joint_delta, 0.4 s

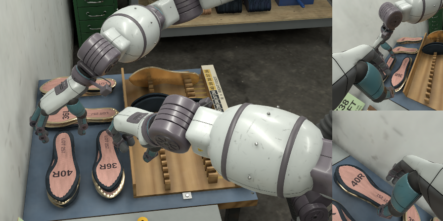R joints 87 13 -66 79 32 -75 51, 868 101 100, 2 0 -100, 99 13 2, 77, tips 21 9 154, 30 107 155, 6 107 155. L joints 114 73 -97 109 108 -42 -16, 678 296 211, 0 -20 -98, -71 69 -14, 36, tips 22 -30 153, 30 -86 155, 6 -86 154. Torso joints 477. Base. Camera 712 1062 993, -10 -75 -66, -99 12 1

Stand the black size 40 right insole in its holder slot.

R483488492480472513513501t500501500i500499500m500500500 L498504503496506498494499t500500500i500500500m500501500 B500500500
